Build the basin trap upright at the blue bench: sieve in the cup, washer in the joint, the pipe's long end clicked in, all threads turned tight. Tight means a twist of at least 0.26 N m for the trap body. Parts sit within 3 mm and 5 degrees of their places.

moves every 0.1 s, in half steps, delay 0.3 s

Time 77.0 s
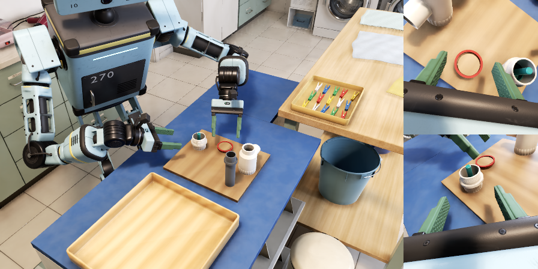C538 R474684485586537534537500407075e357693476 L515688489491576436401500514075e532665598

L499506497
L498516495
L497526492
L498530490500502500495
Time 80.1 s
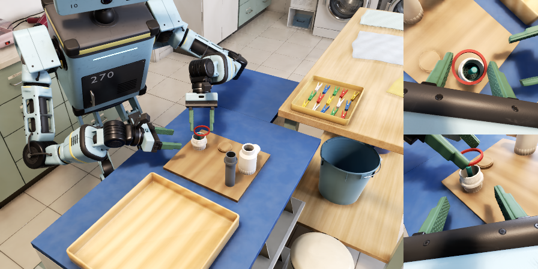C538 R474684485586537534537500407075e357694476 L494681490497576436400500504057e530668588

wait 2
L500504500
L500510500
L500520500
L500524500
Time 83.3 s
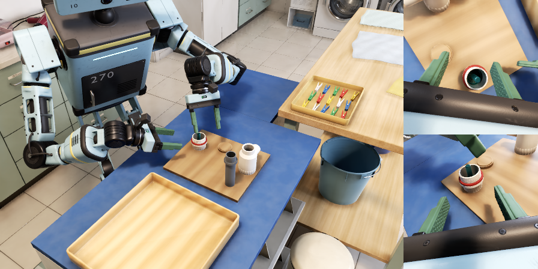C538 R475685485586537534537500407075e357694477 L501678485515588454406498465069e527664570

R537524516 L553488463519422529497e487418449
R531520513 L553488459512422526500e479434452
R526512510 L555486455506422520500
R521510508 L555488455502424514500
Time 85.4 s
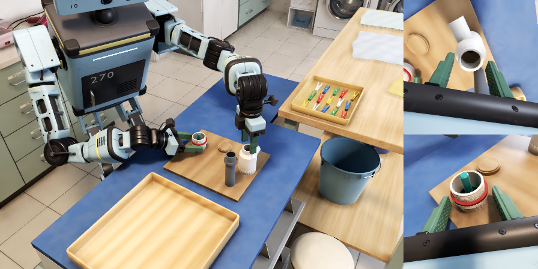C538 R493694491586537534537500407068e372695483 L532677461500600500530500404053e512632535

hold
R500498500500500500480 L500500500500500500480
hold
R500500500
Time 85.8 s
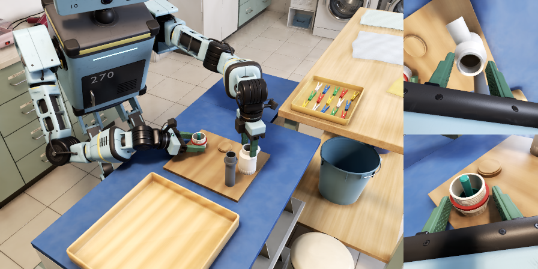C538 R494695492586537534537500407068e373695483 L532680461500600500530500404053e512633535

hold
hold
hold
L500488500
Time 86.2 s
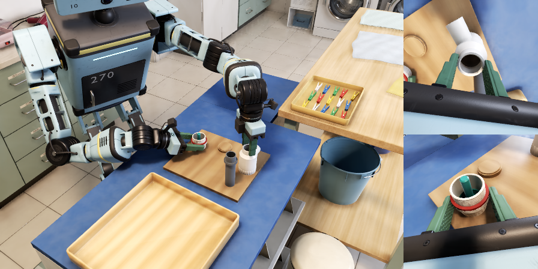C538 R494694492586537534537500407057e373695483 L532680461500600500530500404041e512633535

L497476501
L487460509
L474452521
L458450535
L444454546e545494549
L435458553e545476550
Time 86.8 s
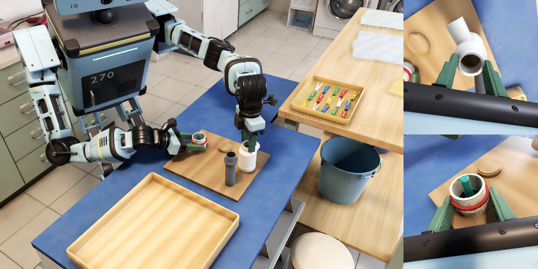C538 R494694492586537534537500407057e373695483 L531675462500600500530500404041e513631536

L430462557e540464550
L430472557e534462550
L437484552e526466539
L452492539501498503500e517470530
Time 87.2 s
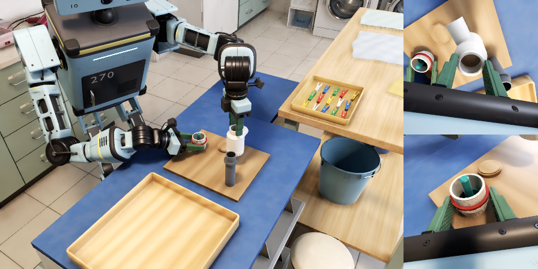C538 R494694492586537534537500407057e373695483 L520665471501600499529499404041e523629546

L467498526e509480518
L483498512
hold
hold
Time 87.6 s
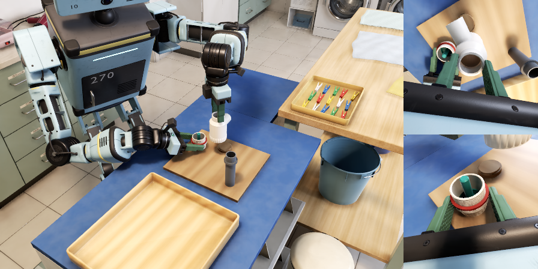C538 R494694492586537534537500407057e373695483 L507661482501600500530500405041e529622555

hold
L490500506
L478500514
L463502522
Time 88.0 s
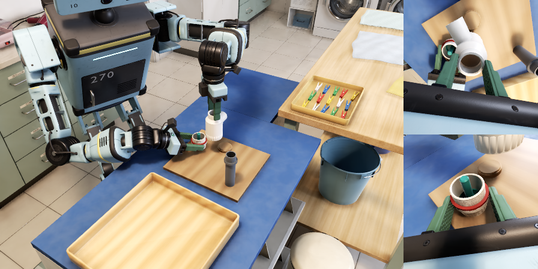C538 R494694492587537534537500407057e373695483 L505660484500600500530500405041e529621556

L450502529
L453506528
L462508524
L476516513
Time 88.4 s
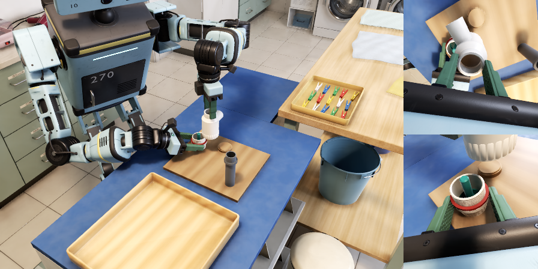C538 R494694492587537534537500407057e373695483 L500661487500600500530500405041e530621557

L488520506
L497522501
L500518500
L500516500
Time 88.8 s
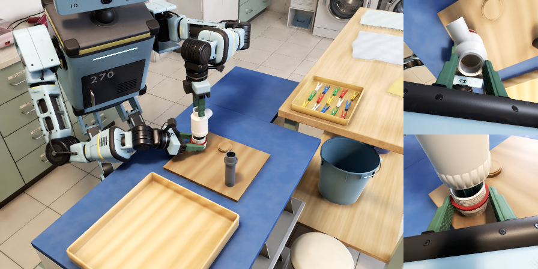C538 R494694492587537534537500407057e373695483 L492663492500600500530500405041e530622558

L502514501
L502512501
L500508500
hold
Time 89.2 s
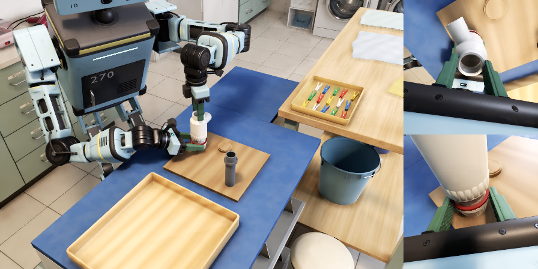C538 R494694492586537534537500407057e373695483 L492667492500600500530500405041e530625558

hold
L500502500500548500500
L500502500502594501500
L500500500502610501500e500498500
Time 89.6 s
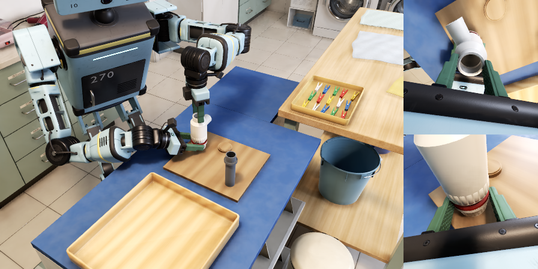C538 R494694492586537534537500407057e373695483 L492668492500600500530500405041e531625558

R500502500499500502500 L500500500503610499500
L500500500503612499500
L502500501504612500500
L502500501504612500500
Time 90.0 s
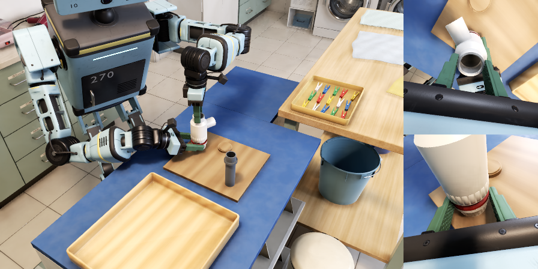C538 R494694492587537534537500407057e373695483 L492669492500600499476499403041e531626558

L502500501503612499500
L500500500501612498490
L500500500501612498500e500494500
L502500501503612499500
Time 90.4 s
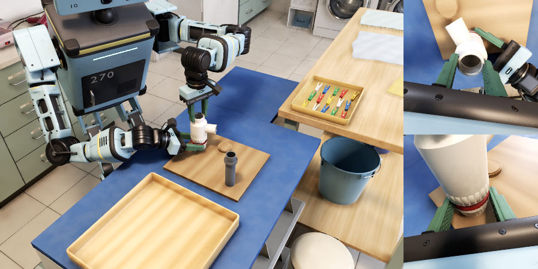C538 R494694492586537534536500407057e373695483 L492669492499600500412499452041e531627558

L503500499503612499500
L503500499501612498500
L501500498501612498500
L500498500501612498500
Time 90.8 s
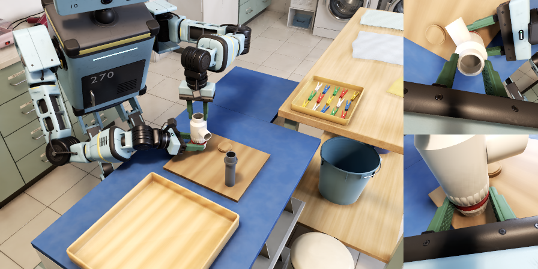C538 R494695492587537534536500407057e373695483 L491669492499600500406499533040e531626558

L500498500501612498500
L502498501500612500500
L500498500502612501500e500496500
L500498500502612501500
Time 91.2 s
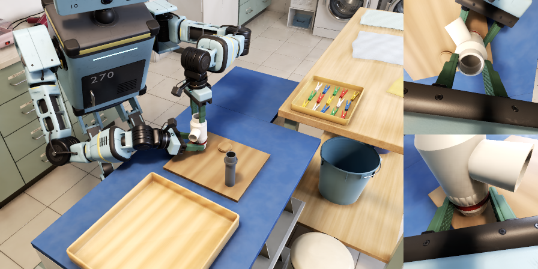C538 R494695492586537534536500407057e373695483 L492669492500600501461499592040e530627558

L500498500503612499500
L500498500503612499500
L500498500503612499500
L502498501503612499500
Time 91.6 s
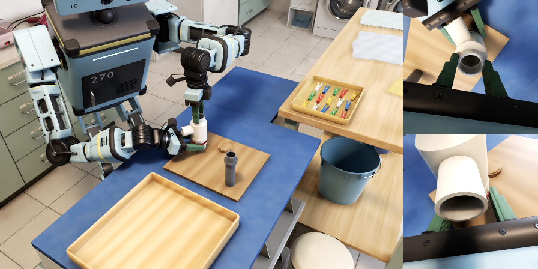C538 R494694492586537534536500407057e373695483 L492669492500600500542500591040e530627558

L502498501503604499500e500494500
L502498501503566499500
hold
hold
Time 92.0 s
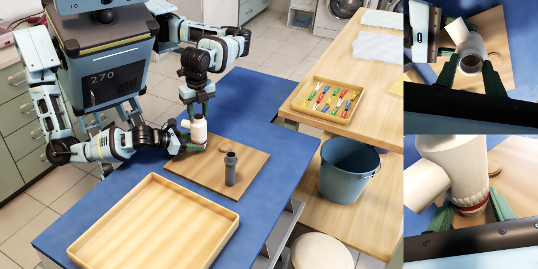C538 R494694492586537534536501407057e373695483 L491669492500600499595500530040e531629558

hold
L502498501501502498510
hold
hold
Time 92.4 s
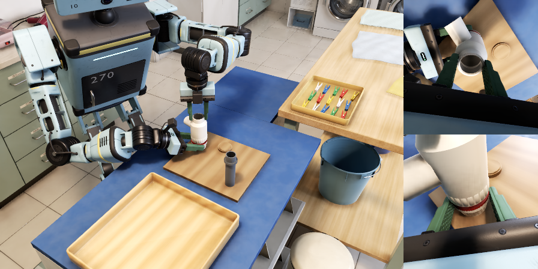C538 R494694492586537534536501407057e374695483 L492669492499600500600501501040e531628558

hold
hold
hold
L498500499501474498500
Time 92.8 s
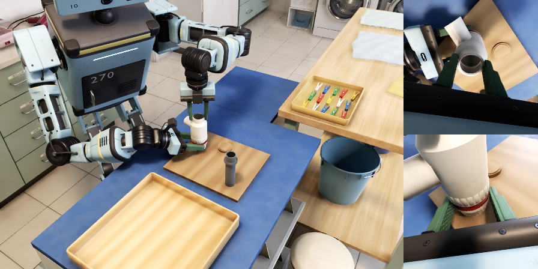C538 R494694492586537534536500407057e374695483 L492669492499600500600501500040e531628558

L498500499500430500500
L500502500498400499500
L502502501498390499500
L500500500498388499500
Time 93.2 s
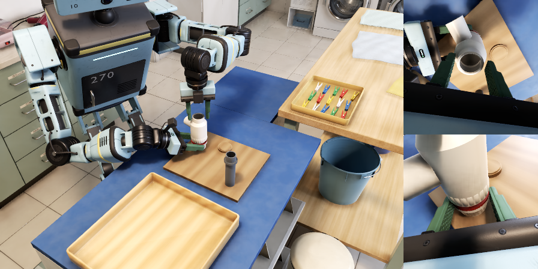C538 R494695492586537534537500407057e374695483 L492669492500600500599500515050e530628558

L500500500500388500500e500494500
L498500499499388502500
L500500500497388501500
L500500500498388499500
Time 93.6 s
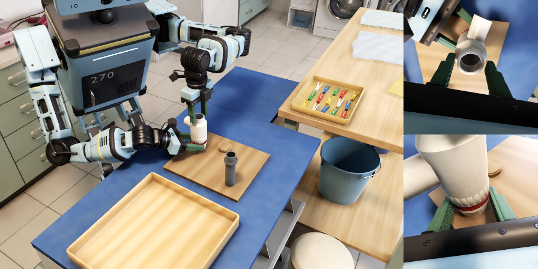C538 R494695492586537534537500407057e374695483 L492669492501600500557499582050e530628558

L500500500498388499500
L500500500498388499500e500494500
L500500500498388499500
L500500500497388501500
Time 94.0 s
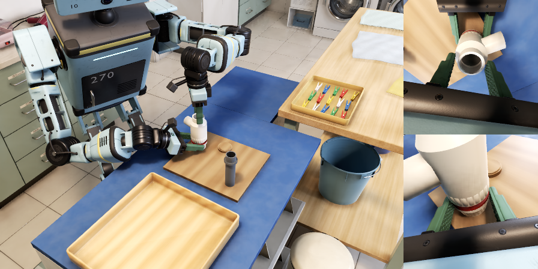C538 R494695492586537534537500407057e373695483 L492669492500600500477500597050e530627558

L500500500497388501500
L500500500500388500500
L501500498500388500500e497492496
L501500498498390499500
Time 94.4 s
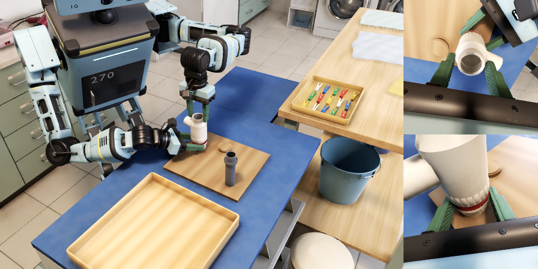C538 R494695492586537534537500407057e374695483 L492669492500600500412500548050e531627558

L500500500498390499500
L499502502497388501500
L500500500497388501500
L500498500498388499500e500492500
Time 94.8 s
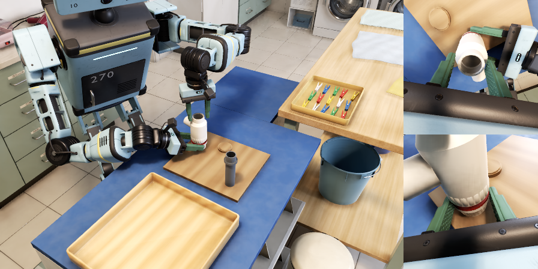C538 R494695492586537534537500407057e373695483 L492669492501600500405501468050e530626558

L500500500500388500500
L500500500500388500500
L500500500500388500500
L500500500498414499500
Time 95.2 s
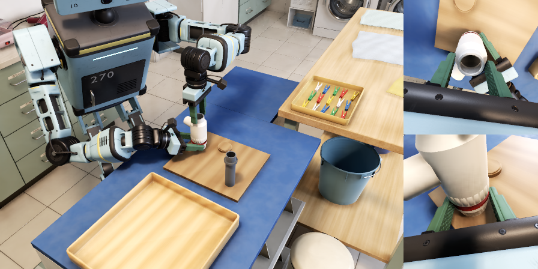C538 R494695492586537534537500407057e373695483 L492669492501600500460500408050e531626558

L500500500498458499500
hold
hold
L501500498500500500482
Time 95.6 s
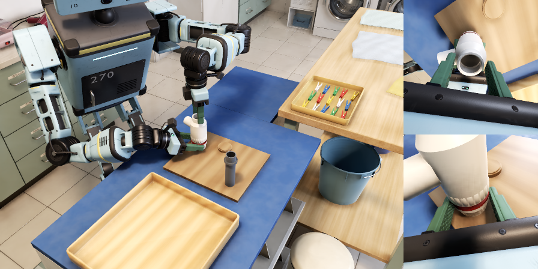C538 R494695492586537534537500407057e373695483 L492669492501600500528500404050e531626558

hold
R500500500
hold
L500502500500508500500
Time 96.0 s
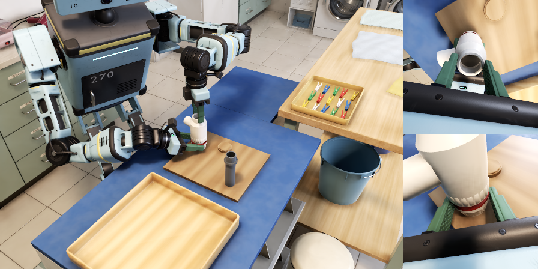C538 R494695492586537534536500407057e373695483 L492669492501600500530500405042e531626558

L500502500500546500500
L500502500502588501500
L500502500502608501500e500498500
L500502500503612499500
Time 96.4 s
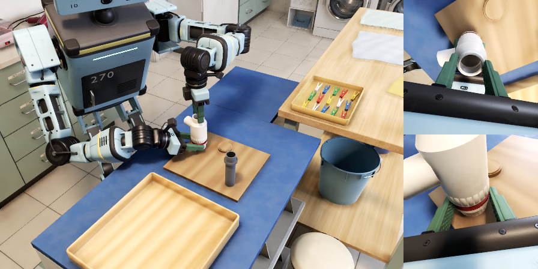C538 R494695492586537534536500407057e373695483 L492669492501600500524500403041e531626558

L500502500503612499500
L502502501503612499500
L501502503503612499500
L501502503504612497500
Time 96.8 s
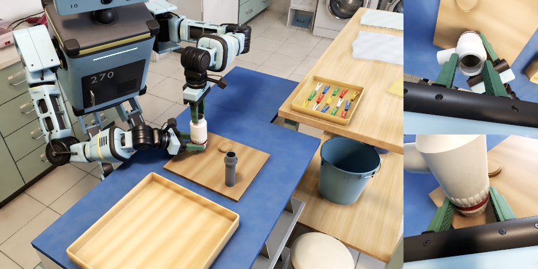C538 R494694492586537534536500407057e373695483 L491669492500600499448499415041e531626558

L502502501504612497500
L503502499504612497500e500494500
L502502501502612496500
L502502501502612496500
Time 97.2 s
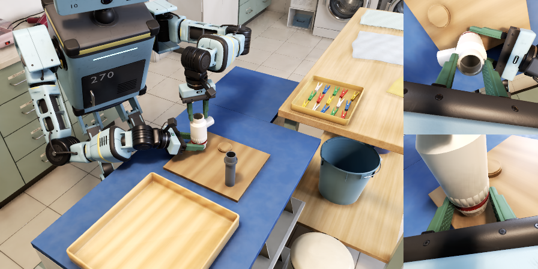C538 R494694492586537534537500407057e373695483 L491669492499600500402499482041e531627558

L503502499501612498500
L503502499501612498500
L503502499499612497500
L503502499498612499500
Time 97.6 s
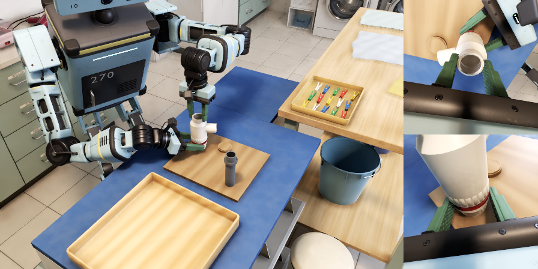C538 R494695492586538534536500407057e374695483 L491669492499600501420499560041e531627558

L503502499500612500500
L501502498501612498500e500496500
L501502498501612498500
L501502498501612498500
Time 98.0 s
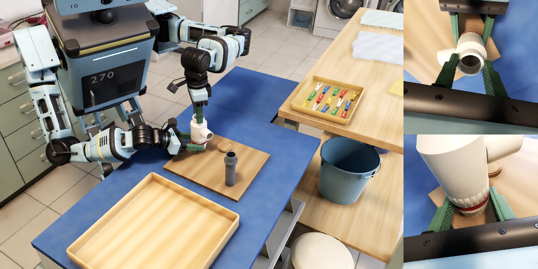C538 R494694492586538534536500407057e374695483 L492669492500600500491500600041e531628558

L503502499500612500500
L503502499503612499500
L501502498503612499500
L500502500501604498500
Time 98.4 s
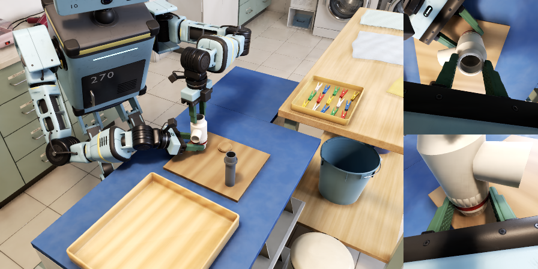C538 R494694492586537534536501407057e374695483 L491669492500600500568500573041e531628558

L502502501501566498500
hold
hold
hold
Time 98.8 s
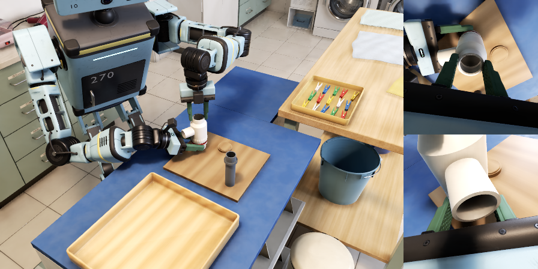C538 R494694492586537534536500407057e374695483 L491669492500600500600500505041e531629558

L501502498501500498510
L501502498501500498509
hold
L500498500
L500498500498474499500e500492500
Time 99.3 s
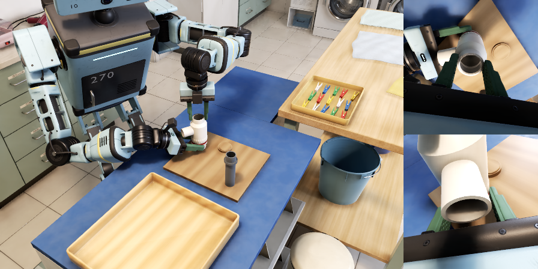C538 R494694492586537534536500407057e374695483 L492669492500600500600500500047e531629558

L500500500498430499500
L500500500500400500500
L500500500500390500500
L500500500498388499500
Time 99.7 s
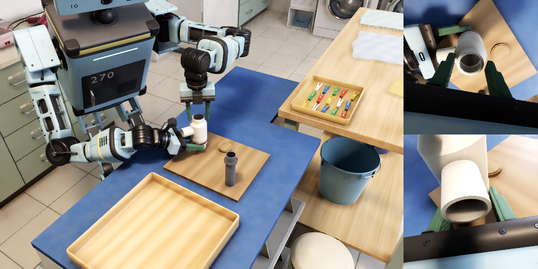C538 R494695492586537534537500407057e374695483 L492669492500600500600500508050e530628558

L500500500498388499500e501494503
L500500500497388501500
L500500500497388501500
L499502502498388499500
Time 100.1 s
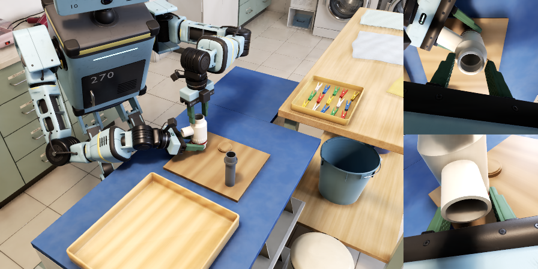C538 R494694492586537534537500407057e374695483 L492669492501600500565499576050e530628558

L500500500498388499500
L500500500497388501500e500494500
L500500500499388502500
L500500500500388500500
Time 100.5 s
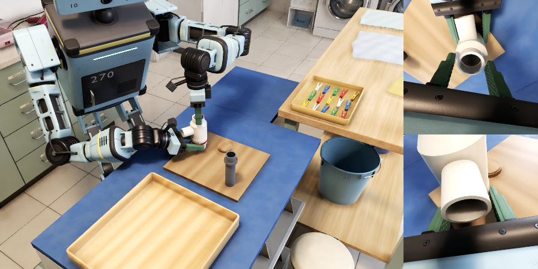C538 R494694492586537534537500407057e373695483 L492669492500600500487500599050e530628558

L500500500498388499500
L500500500498388499500
L500500500498388499500
L500500500498388499500e500494500
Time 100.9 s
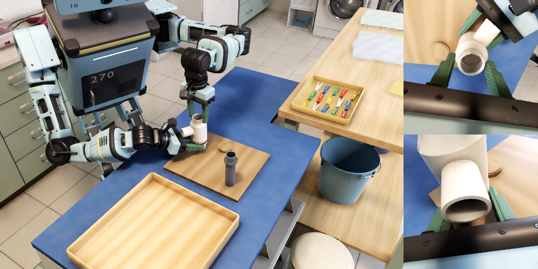C538 R494694492586538534537500407057e373695483 L492669492500600501418500557050e530627558

L500500500498390499500
L500498500497388501500
L500500500497388501500
L500500500500388500500
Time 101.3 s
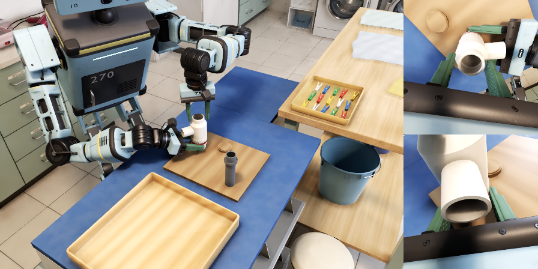C538 R494694492586537534537500407057e373695483 L492669492501600500403501478050e531627558

L500500500500388500500e500492500
L500500500498388499500
L500500500498388499500
L500500500500414500500
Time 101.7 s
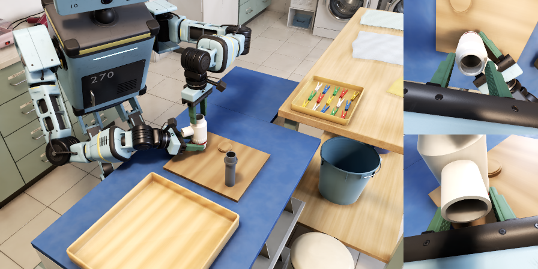C538 R494695492586538534537500407057e373695483 L492669492500600500451500413050e531627558

L500500500500458500500
hold
hold
hold
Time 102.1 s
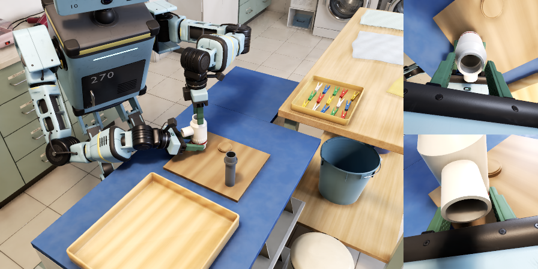C538 R494694492586538534537500407057e374695483 L492669492501600500525500403050e531626558

L500500500500500500482
hold
hold
hold
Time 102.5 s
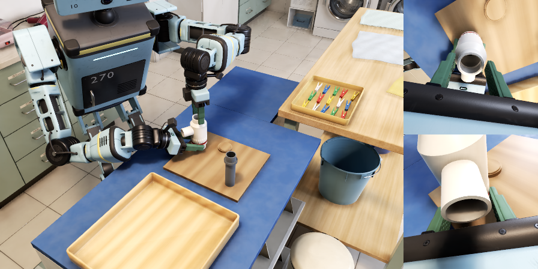C538 R494694492586538534537500407057e374695483 L492669492501600500530500405050e531626558

L500500500500526500500
L500500500500570500500
L500502500502600501500
L500502500502610501500
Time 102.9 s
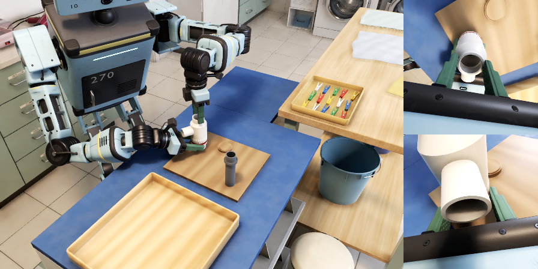C538 R494694492586537534537500407057e374695483 L492669492501600500528500404041e531626558

L500502500503612499500e500496500
L500502500503612499500
L502502501503612499500
L502502501503612499500
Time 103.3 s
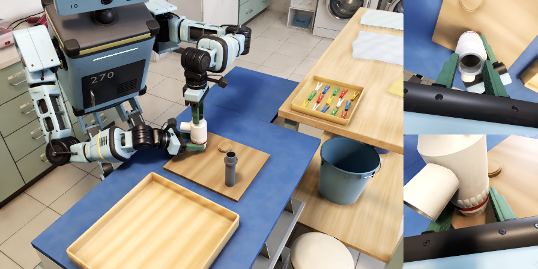C538 R494694492586537534536500407057e373695483 L492669492500600499457500410041e531627558

L502502501504612497500
L502502501504612497500
L502502501502612496500
L502502501501612498500e501496503
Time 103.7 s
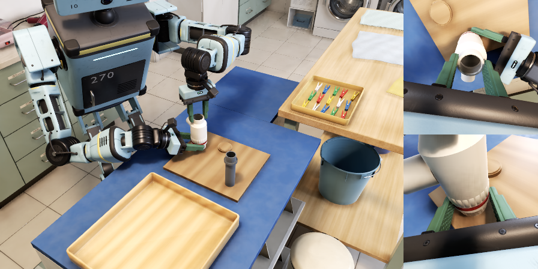C538 R494694492586537534536500407057e374695483 L491669492499600499404499472041e531627558

L502502501501612498500
L503500499502612496500
L503500499502612496500
L501500498501612498500
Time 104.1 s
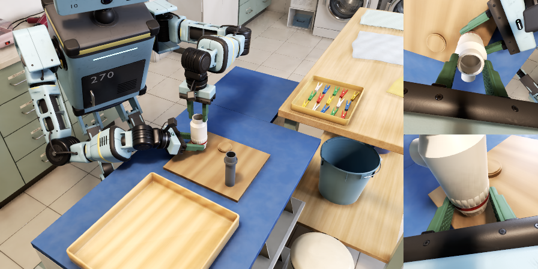C538 R494694492586538534536500407057e374695483 L491670492499600500415499552041e531627558

L501500498500612500500
L502500501500612500500
L502500501500612500500
L500500500500612500500e500496500
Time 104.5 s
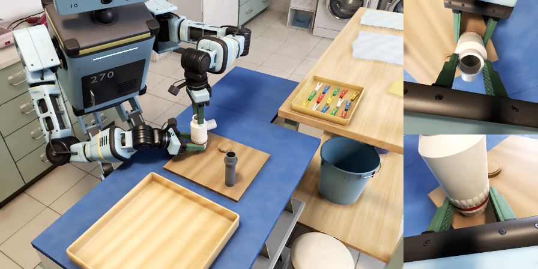C538 R494695492586537534536500407057e374695483 L492670492500600501481499598041e530628558

L501500498501612498500
L500502500501612498500
L500502500503612499500
L502502501503612499500
